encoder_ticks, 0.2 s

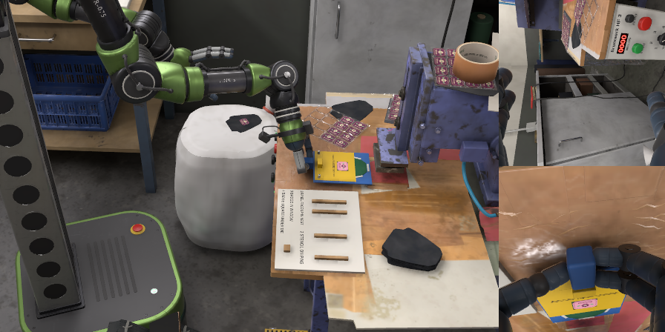R joints -2 8 73 -40 -83 -55, 553 -281 15, 32 -4 -95, 33 94 7, 16, tips 0 -17 128, 12 16 130, -12 16 130. L joints -32 -26 106 -8 -49 16, 427 51 96, 89 -32 -31, -29 10 -95, 126, tips 0 75 145, 12 -74 147, -12 -74 147. Torso joints 693. Base. Camera 45 -1465 1110, 22 73 -65, 95 -30 -1
2024,2141,2882,1591,1105,1418,16,0,-17,128,12,16,130,-12,16,130,1682,1749,3253,1952,1495,2233,126,0,75,145,12,-74,147,-12,-74,147,693,0,0,2048

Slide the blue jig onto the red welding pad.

2056,2244,2746,1586,1156,1411,1,0,-2,119,12,3,123,-12,3,123,1682,1748,3253,1952,1496,2233,126,0,75,145,12,-74,147,-12,-74,147,693,0,0,2048
